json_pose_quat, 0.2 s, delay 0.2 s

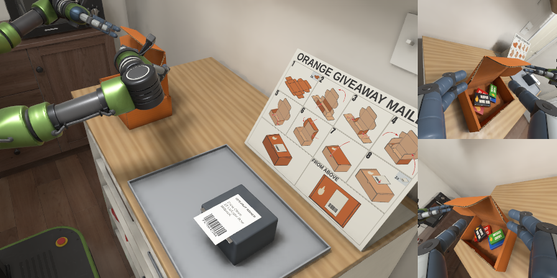R 540 -99 221, 60 71 -36, 55 -70 -46, 72, tips 0 -46 146, 12 44 147, -12 42 147. L 528 190 220, 65 -66 -37, -50 -74 46, 72, tips 0 46 146, 12 -45 147, -12 -43 146. Base. Camera 235 -916 624, 41 67 -62, 85 -52 1
{"right": {"position": [0.540, -0.099, 0.221], "rotation": [0.361, -0.813, -0.147, -0.434], "gripper": 0.072, "thumb": [0.000, -0.046, 0.146], "index": [0.012, 0.044, 0.147], "middle": [-0.012, 0.042, 0.147]}, "left": {"position": [0.528, 0.190, 0.220], "rotation": [0.342, 0.818, -0.116, 0.448], "gripper": 0.072, "thumb": [0.000, 0.046, 0.146], "index": [0.012, -0.045, 0.147], "middle": [-0.012, -0.043, 0.146]}, "base": [0.000, 0.000, 0.000]}

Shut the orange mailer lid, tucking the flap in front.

{"right": {"position": [0.557, -0.115, 0.241], "rotation": [0.431, -0.798, -0.046, -0.418], "gripper": 0.073, "index": [0.012, 0.045, 0.147], "middle": [-0.012, 0.044, 0.147]}, "left": {"position": [0.544, 0.207, 0.240], "rotation": [0.413, 0.799, -0.014, 0.436], "gripper": 0.073, "middle": [-0.012, -0.045, 0.146]}}
